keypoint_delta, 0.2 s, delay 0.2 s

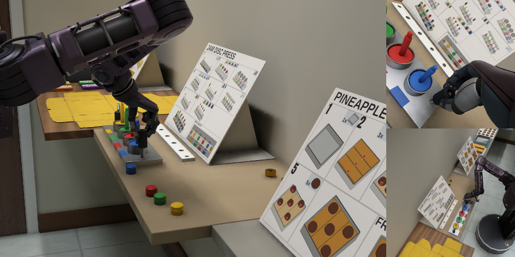R -123 378 1295, 0 100 0, 83 0 55, 16, tips 11 23 105, 20 52 106, 4 51 105, -9 36 47, -18 35 43. Base. Camera 463, 0 27 96, 100 -1 0

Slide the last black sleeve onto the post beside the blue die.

R500529500513500510488500493t501516496i498491497m500492497r500499501l500500500 B500500500
